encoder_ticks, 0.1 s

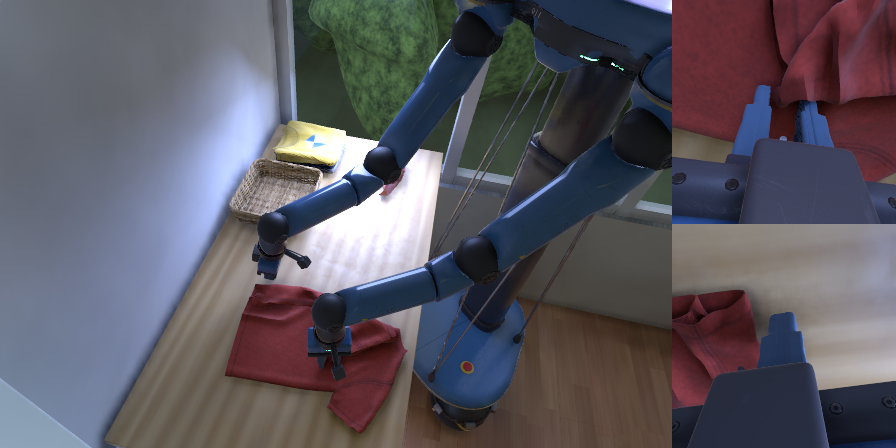R joints -3 34 56 -9 -88 44, 643 -218 29, 5 -16 -99, -65 -75 9, 0. L joints -15 39 46 0 -86 -104, 630 69 21, -1 0 -100, -87 49 1, 24. Torso joints 681. Base. Camera 883 456 1036, -37 -55 -75, -85 52 3
2009,2437,2683,1942,1051,2549,0,1878,2492,2576,2048,1072,863,24,681,0,0,2048

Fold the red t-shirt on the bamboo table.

2009,2437,2683,1942,1050,2549,0,1878,2493,2574,2048,1073,863,24,681,0,0,2048
